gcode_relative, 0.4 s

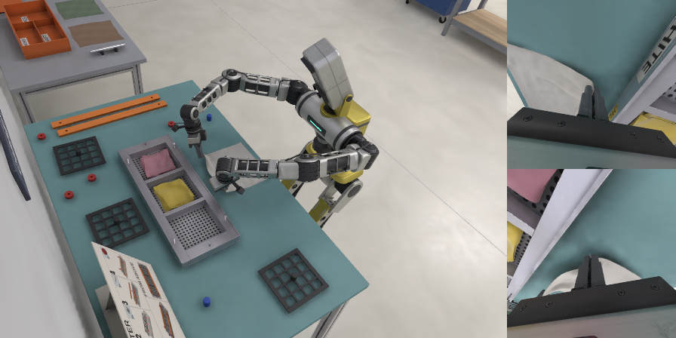R 524 -236 47, -10 26 -96, -55 -82 -16, 2. L 524 -23 46, -19 -28 -94, 98 0 -20, 2. Base. Camera 1074 847 1267, -42 -54 -73, -84 53 9

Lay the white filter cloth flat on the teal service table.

T1 G91 G1 X6.4 Y-0.1 Z-8.1 A0.0 B0.4 C0.1 S0.1
T2 G91 G1 X6.0 Y0.2 Z-8.5 A0.7 B0.5 C-0.2 S0.0
